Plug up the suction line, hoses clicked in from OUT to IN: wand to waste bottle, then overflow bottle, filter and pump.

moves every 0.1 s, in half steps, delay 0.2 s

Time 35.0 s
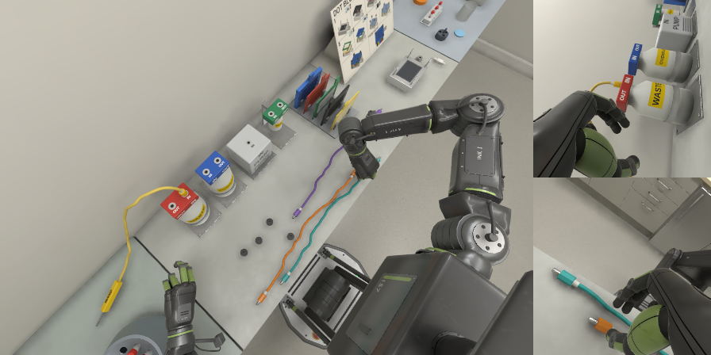C570 R581701331500599512575508435028t515526624i524568626m507568625r490540566l479539559e629629335 L436681244448555566458551425038t515480624i523427625m506427625r490460566l479461559e474646125

R501506498 L534504499489540504500
R501504498 L545506505488550506500
L558510507483564509500
L563510504477570513500
L565510498473568515500
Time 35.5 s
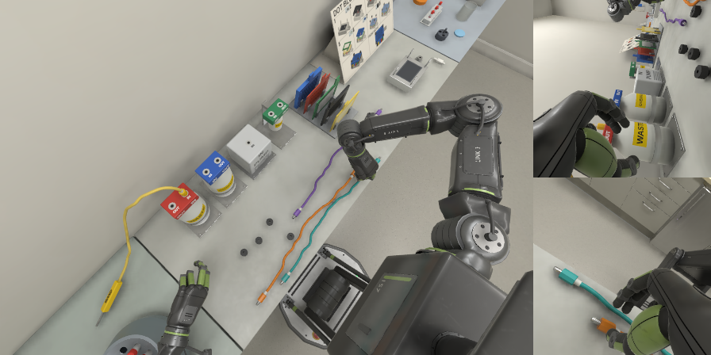C570 R581703330500599512575507435028t515526624i524568626m507568625r490540566l479539559e628629336 L449683245477560576425539446038t515480624i523427625m506427625r490460566l479461559e468641131

L567510489468566518500
L568510482463562522500
L568510475459560523500
L569510468456558527500
L568510465455556528500
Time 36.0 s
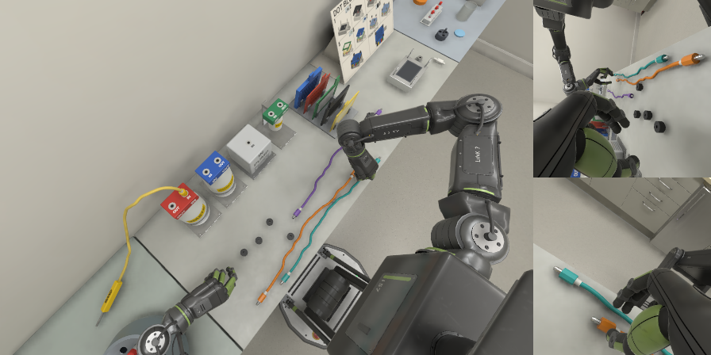C570 R581703330500599512575507435028t515526624i524568626m507568625r490540566l479539559e628629336 L468687241506582557401513492038t515480624i523427625m506427625r490460566l479461559e460642143

L569510468455556528500
L569514468455556528500
L569516468456554529500
L562522470462546526500
L551530474470538519500
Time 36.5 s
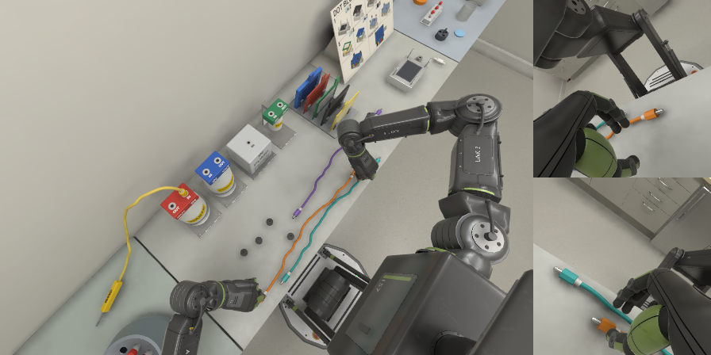C570 R581703331500599512575507435028t515526624i524568626m507568625r490540566l479539559e628629336 L486692230499599516410493542038t515480624i523427625m506427625r490460566l479461559e454641164

L536534480477528513500
L523534487485518509500
L513528493492508504500
L507520495497502500500
L501510498
